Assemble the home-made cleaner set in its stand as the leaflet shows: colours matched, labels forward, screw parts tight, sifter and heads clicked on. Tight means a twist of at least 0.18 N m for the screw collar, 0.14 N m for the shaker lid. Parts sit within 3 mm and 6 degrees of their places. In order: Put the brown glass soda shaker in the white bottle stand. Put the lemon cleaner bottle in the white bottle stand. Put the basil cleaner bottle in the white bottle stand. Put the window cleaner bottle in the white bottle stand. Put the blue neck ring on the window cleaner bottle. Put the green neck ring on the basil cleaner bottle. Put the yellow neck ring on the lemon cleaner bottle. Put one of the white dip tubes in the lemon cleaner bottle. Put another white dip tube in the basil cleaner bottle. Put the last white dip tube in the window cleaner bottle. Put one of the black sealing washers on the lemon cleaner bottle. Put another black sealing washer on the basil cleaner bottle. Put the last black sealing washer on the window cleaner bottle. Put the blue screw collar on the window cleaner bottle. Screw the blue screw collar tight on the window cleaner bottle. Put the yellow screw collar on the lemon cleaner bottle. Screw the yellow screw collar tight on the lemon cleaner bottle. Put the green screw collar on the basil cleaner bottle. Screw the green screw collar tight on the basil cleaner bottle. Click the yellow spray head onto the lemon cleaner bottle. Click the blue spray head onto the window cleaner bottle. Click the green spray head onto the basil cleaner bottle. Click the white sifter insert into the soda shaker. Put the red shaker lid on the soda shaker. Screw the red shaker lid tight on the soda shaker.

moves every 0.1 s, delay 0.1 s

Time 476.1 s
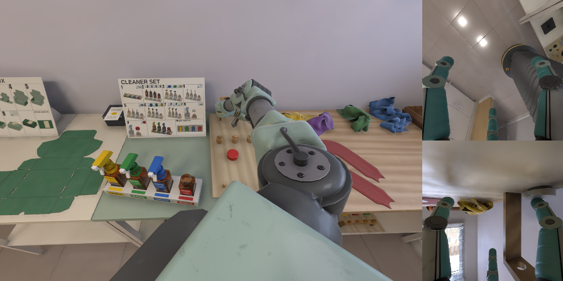C547 R566649434584543534487455588142t500418647i570541647m429541647e536576365 L382579188500600500513500599142t500582647i571459647m429459647e402545126 E448547

R508499478497500509500e537477501
R510499473496500511500i502499499
R511499470495500513500
R511499469494500513500i502498499
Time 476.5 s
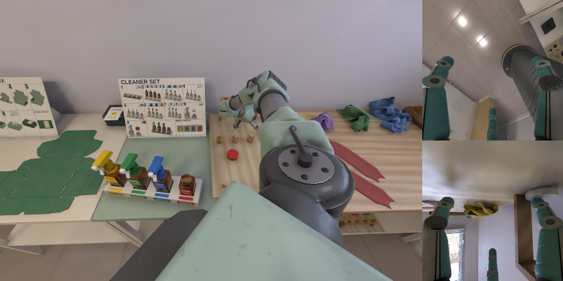C547 R569649427578553533492457590142t500418647i570542646m429541647e549568365 L382579188500600500513500599142t500582647i571459647m429459647e402545126 E448547

R511500468494500513500
R510501468494500513500
R510501468494500513500
R510501468494500513500i501498501
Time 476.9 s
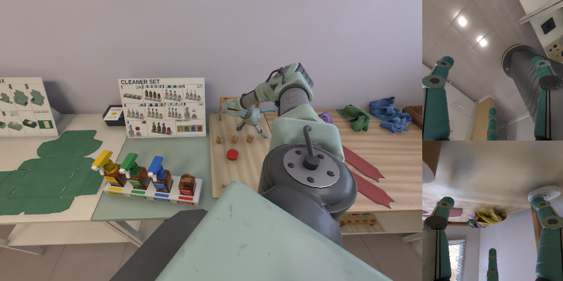C547 R571650417570565529497462592142t500418647i571542646m429541647e564562362 L381579188500600500513500599142t500582647i571459647m429459647e402545126 E448547

R509501471495500512500
R508501476496500510500
R505501484i500497501
R503500491498500503500i500497501
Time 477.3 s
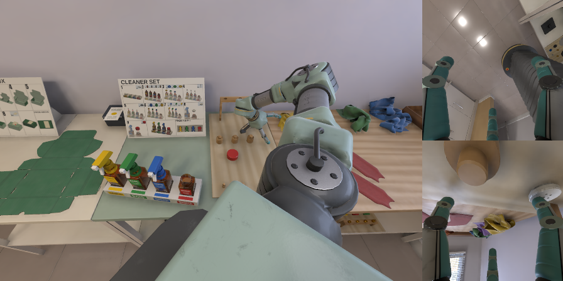C547 R574651409561575526502466594142t500418647i572542646m429541647e575560357 L381579189500600500513500599142t500582647i571459647m429459647e401545126 E448547

Ri500496501
Ri499496501
hold
Ri500496500
Rt500501500i499496500m501499500
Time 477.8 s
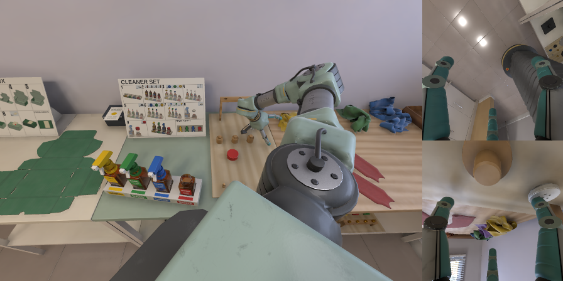C547 R574651408560575526502466594142t500418647i571541647m429541647e577560356 L381579189500600500513500599142t500582647i571459647m429459647e402545126 E448547

R501489500499501500500t500503501i496496502m504498502
R500475501499501501500t500508502i490494504m510494503
R496468507499503508500t500514503i482490505m518489505
R492470511498506516500t500520504i474486505m526485505
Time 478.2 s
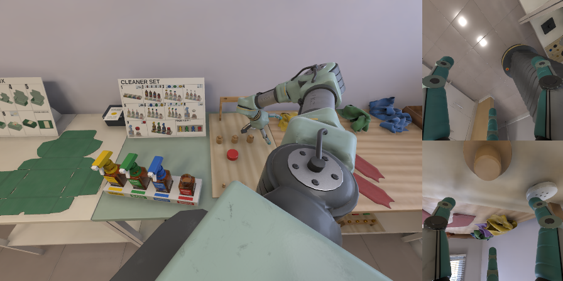C547 R574647409560576525503467594134t500424649i564536649m436537649e580559354 L381579189500600500513500599142t500582647i571459647m429459647e402545126 E448547

R487483516497510523500t500497497i505503496m495503496
R485496519496512527500t500499496i505504495m495503495
R483507522495513529500t500500496i507504494m493504494
R482513523494513530500t500510498i497499497m503499497
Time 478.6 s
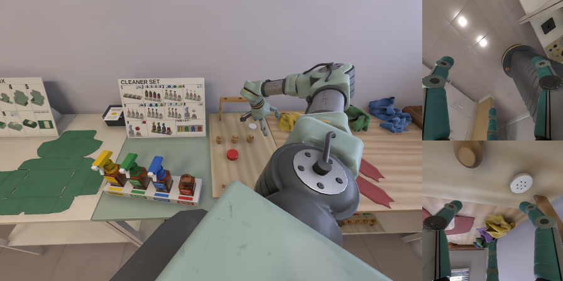C547 R569643414542589516520473594119t500430647i558533648m442533648e581558354 L381579189500600500513500599142t500582647i571459647m429459647e401545126 E448547

R483515522494513529500t500513500i493496499m508496499
R484515521494513528500t500513500i490494500m510494500
R486512518494512524500t500508500i490494500m510494500
R488509515495510519500i490494500m510494500
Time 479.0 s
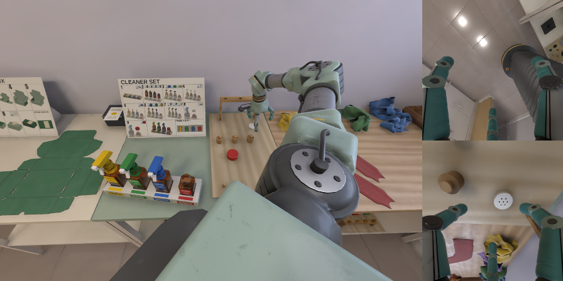C547 R563648420514599504539490591096t500446647i549529647m451528647e573559358 L381579189500600500513500599142t500582647i571459647m429459647e401545126 E448547

R491505509497507512500t500502500i490494500m510494500
R495502504t500504500i490494500m510494500
R498500501500501503500t500507500i490494500m510494500
Rt500511500i496498500m504498500
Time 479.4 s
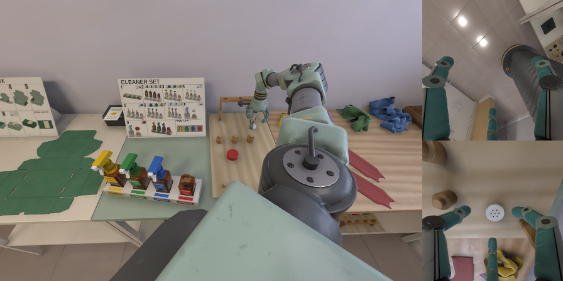C547 R560651423501600500547499588076t500450647i538522647m462522647e568561360 L381579188500600500513500599142t500582647i571459647m429459647e402545126 E448547

Rt500512500i496498500m504498500
R500498498t500504499i493496498m507496498
Rt500501500i499499500m501499500
Rt500505499i495497499m505497499
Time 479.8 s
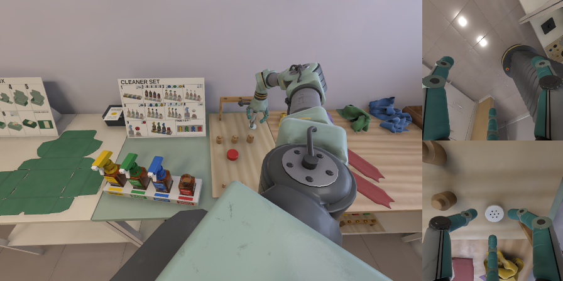C547 R560651423500600500547500588058t500460646i531518646m469518646e568562360 L381579188500600500513500599142t500582647i571459647m429459647e401545126 E448547

Rt500513498i488493497m512493497
Rt500502500i501501500m499501500
R501501500500499500500m495503501
R501511502500495500500
